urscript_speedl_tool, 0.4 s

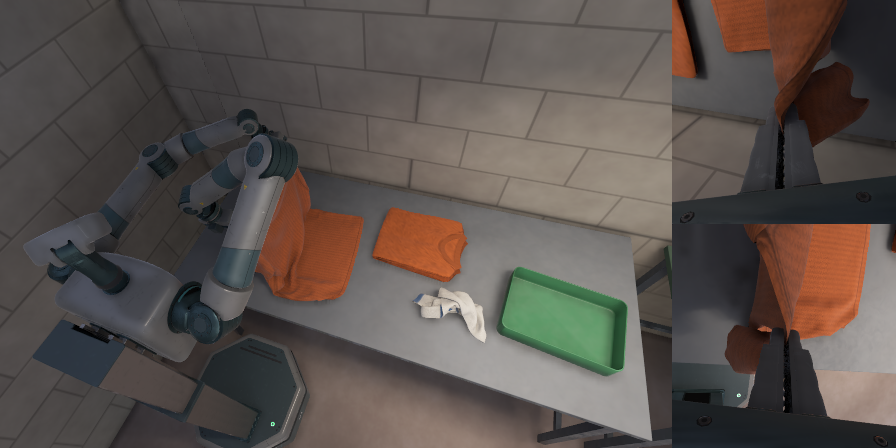R -412 1002 677, 31 95 10, 91 -26 -32, 3. L -285 1015 1027, 40 91 7, -90 37 24, 3. Base. Camera 1342, -8 81 58, 100 10 0

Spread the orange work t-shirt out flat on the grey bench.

speedl(in_tool([-0.009, -0.137, 0.048, 0.00, -0.02, -0.04]), a=5) # right
rq_move(255) # right
speedl(in_tool([-0.006, 0.140, 0.033, 0.05, 0.01, -0.02]), a=5) # left
rq_move(255) # left
set_base([0.000, 0.000, 0.000])
